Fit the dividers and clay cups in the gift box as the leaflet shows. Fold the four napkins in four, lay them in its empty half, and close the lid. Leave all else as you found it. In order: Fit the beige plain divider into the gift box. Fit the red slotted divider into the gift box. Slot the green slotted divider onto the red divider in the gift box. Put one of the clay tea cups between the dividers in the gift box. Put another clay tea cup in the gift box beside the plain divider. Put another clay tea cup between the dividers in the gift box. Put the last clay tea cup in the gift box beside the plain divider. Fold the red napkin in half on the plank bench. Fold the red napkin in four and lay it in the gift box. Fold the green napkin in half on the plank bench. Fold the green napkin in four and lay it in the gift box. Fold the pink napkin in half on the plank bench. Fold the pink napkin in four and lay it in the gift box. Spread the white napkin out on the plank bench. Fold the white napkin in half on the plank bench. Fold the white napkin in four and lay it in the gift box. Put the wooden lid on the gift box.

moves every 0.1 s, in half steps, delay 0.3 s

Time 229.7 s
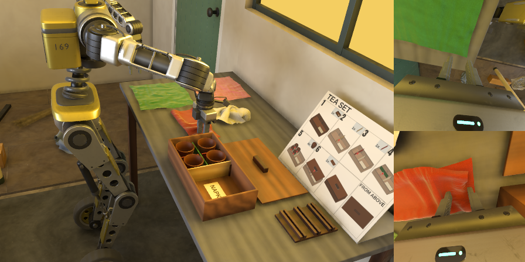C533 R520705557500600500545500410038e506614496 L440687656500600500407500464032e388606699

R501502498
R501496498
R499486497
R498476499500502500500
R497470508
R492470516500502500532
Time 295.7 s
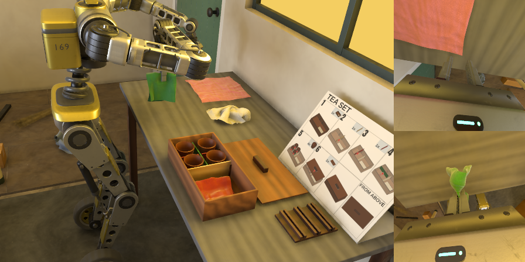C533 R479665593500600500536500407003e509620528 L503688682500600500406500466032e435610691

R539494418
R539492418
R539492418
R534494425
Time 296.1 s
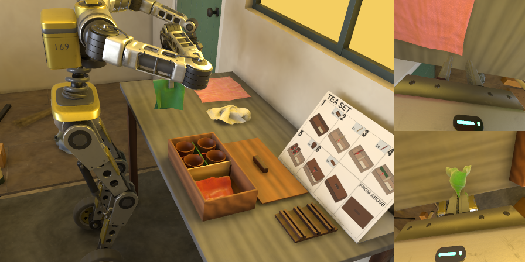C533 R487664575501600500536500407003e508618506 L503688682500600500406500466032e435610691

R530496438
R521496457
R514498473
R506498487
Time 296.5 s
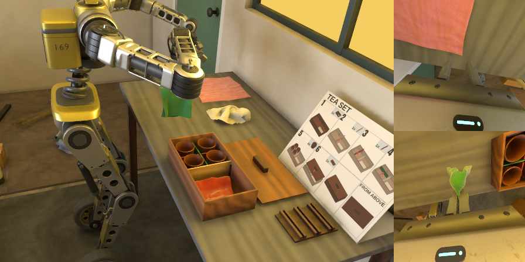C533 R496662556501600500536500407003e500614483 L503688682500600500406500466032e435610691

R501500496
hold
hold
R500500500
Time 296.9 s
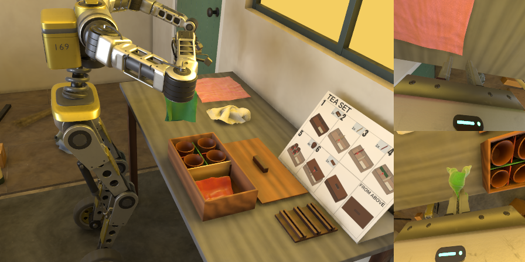C533 R499662551501600500536500407003e497614479 L503688682500600500406500466032e435610691

hold
hold
hold
hold
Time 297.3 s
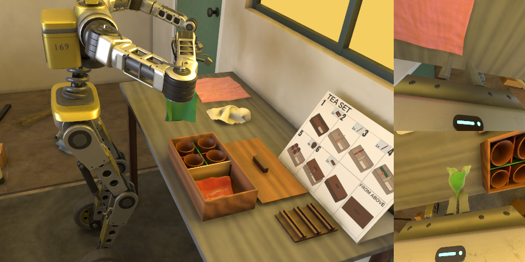C533 R499662551501600500536500407003e497614479 L503688682500600500406500466032e435610691

R506500489
R510498476
R517498457
R525498441
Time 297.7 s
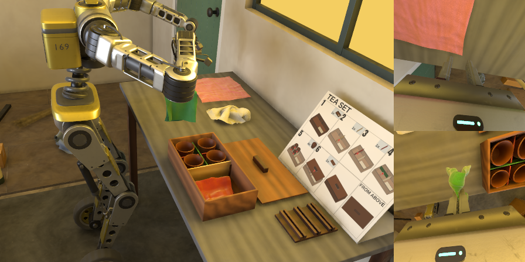C533 R499662550501600500536500407003e497614479 L503688682500600500406500466032e435610691

R532498424
R538498414499498502500
R540498410
R538498409
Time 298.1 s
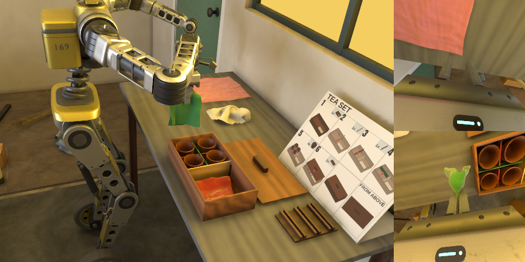C533 R504661540500600500536500407003e491612471 L503688682500600500406500466032e435610691

R538498409
R540498410
R540498410
R540498410
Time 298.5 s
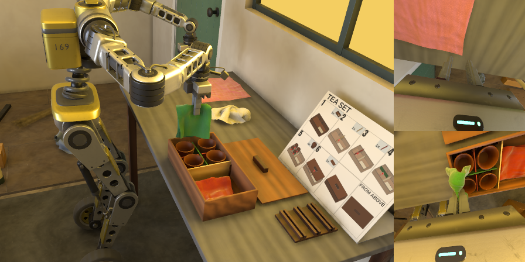C533 R512661520500600500537500407003e477608459 L503688682500600500406500466032e435610691

R538498409
R535500411
R534502412
R536504415
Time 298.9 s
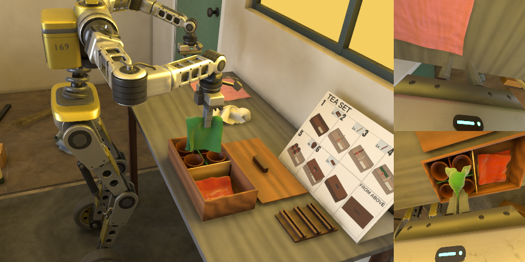C533 R522660498500600500537500407003e466604452 L503688682500600500406500466032e435610691

R535506417
R534508419
R533508418
R533508418
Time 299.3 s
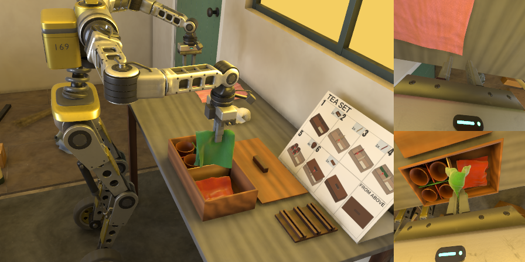C533 R530661479500600500537500407003e463603451 L503688682500600500406500466032e435610691

R532508420
R531512422
R528518431
R524526443
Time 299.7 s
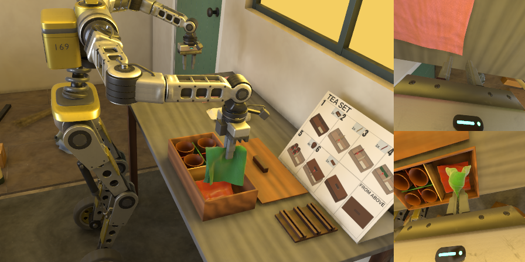C533 R536663463500600500537500407003e464603452 L503688682500600500406500466032e435610691

R518536455
R512542466
R507542479500500500500
R505540493
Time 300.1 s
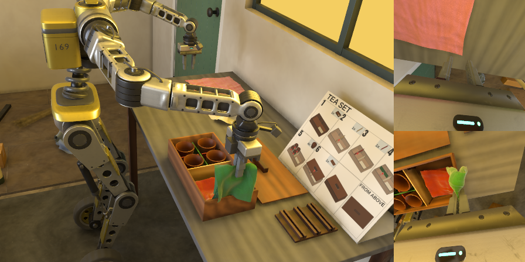C533 R541668448500600500537500407003e469606454 L503688682500600500406500466032e435610691

R497534508
R493528521
R488522530
R486520535
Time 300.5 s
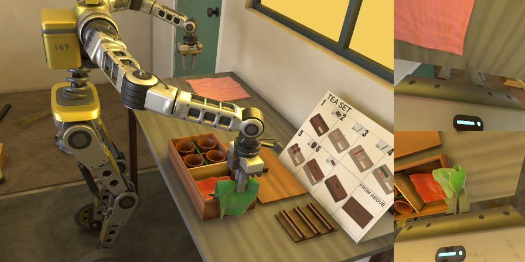C533 R543677446500600500537500407003e473609456 L503688682500600500406500466032e435610691

R483518536
R484518539
R485520537
R486522533
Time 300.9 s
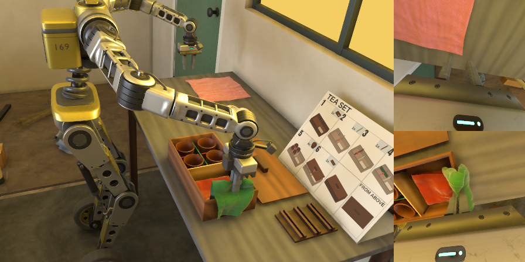C533 R540682453500600500537500407003e470608455 L503688682500600500406500466032e435610691

R487524531
R487526531
R490526530
R490524528
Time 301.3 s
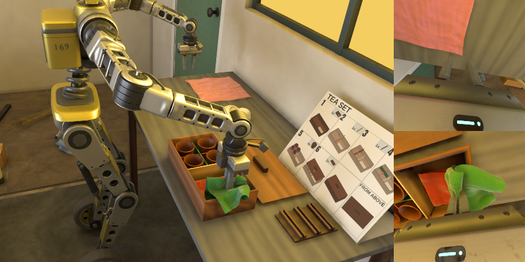C533 R537687460500600500537500407003e469608454 L503688682500600500406500466032e435610691

R489524526
R490522524
R492518525
R489516526
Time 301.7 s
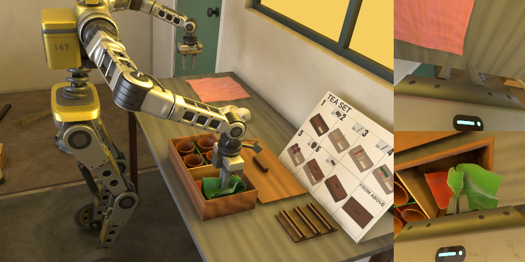C533 R534692466500600500537500407003e469609454 L503688682500600500406500466032e435610691

R490514522
R493512519
R495508513
R497506509
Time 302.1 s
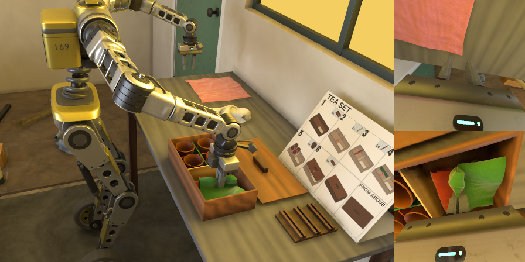C533 R532696471500600500537500407003e470610454 L503688682500600500406500466032e435610691

hold
hold
hold
hold
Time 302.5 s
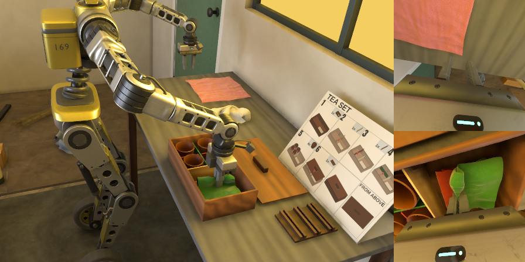C533 R531698474500600500537500407003e470610455 L503688682500600500406500466032e435610691

hold
R499500502
R499502502
R499504504
R497504503
R497502503
R499502504
hold
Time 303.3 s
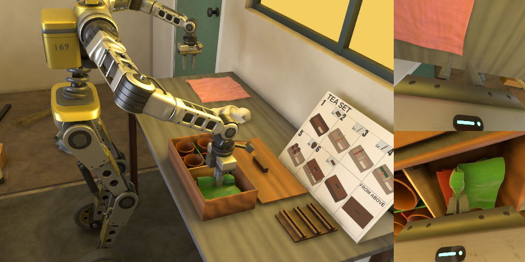C533 R531698474500600500537500407003e470610455 L503688682500600500406500466032e435610691

hold
hold
hold
hold
